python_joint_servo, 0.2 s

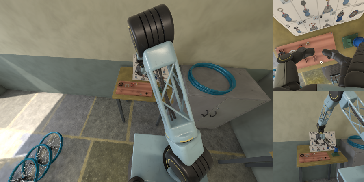R joints -38 39 -24 103 10 28 120, 756 198 152, 26 -9 -96, -33 -95 0, 22, tips 0 -24 158, 30 125 157, 0 22 160, -30 124 158. Torso joints 554. Camera 14 209 867, 61 5 -79, 8 -100 0
arm.servo_j([-0.658, 0.674, -0.422, 1.803, 0.183, 0.490, 2.101])
arm.gripper.move(0.022)
arm.move_thumb(0.000, -0.024, 0.158)
arm.move_index(0.030, 0.125, 0.157)
arm.move_middle(0.000, 0.022, 0.160)
arm.move_ring(-0.030, 0.124, 0.158)
torso.move(0.554)

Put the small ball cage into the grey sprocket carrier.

arm.servo_j([-0.665, 0.777, -0.398, 1.681, 0.244, 0.589, 2.173])
arm.move_middle(0.000, 0.022, 0.161)
arm.move_ring(-0.030, 0.124, 0.157)
